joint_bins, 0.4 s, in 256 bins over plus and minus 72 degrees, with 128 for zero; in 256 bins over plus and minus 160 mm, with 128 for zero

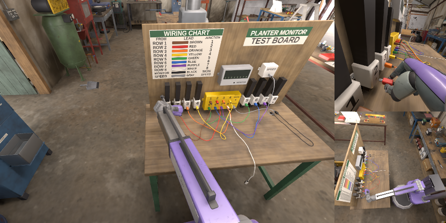R joints -5 80 225 -54 -69 129, 843 -82 933, 52 -17 -84, -15 -98 10, 0, tips 15 38 121, 16 62 122, 7 33 70, -8 29 64, -17 31 57. Torso joints 705. Base. Camera 39 155 1692, 72 -14 -67, -19 -98 0

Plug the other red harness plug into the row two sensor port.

128 127 129 126 130 132 0 128 128 128 128 128 128 128 128 128 128 128 128 128 128 128 128 128 128 128
